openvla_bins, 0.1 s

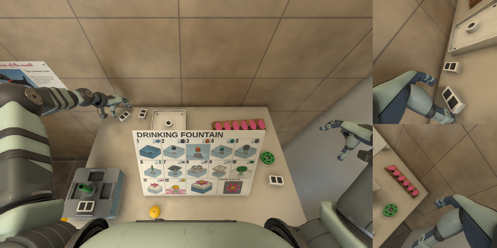R 445 54 488, 0 54 84, 0 -84 54, 81, tips 13 -11 103, 20 89 104, 5 90 105, -8 34 56. L -322 -67 794, -1 53 85, -61 67 -42, 72, tips 12 3 105, 20 -81 106, 5 -82 105, -8 -34 55. Base. Head 0 57. Camera 700, 0 -54 -84

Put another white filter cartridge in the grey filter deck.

128 128 128 128 128 128 255 128 128 128 128 128 128 128 128 128 128 128 128 128 132 136 126 128 130 228 128 128 128 128 128 128 128 128 128 128 128 128 128 128 128 128 128
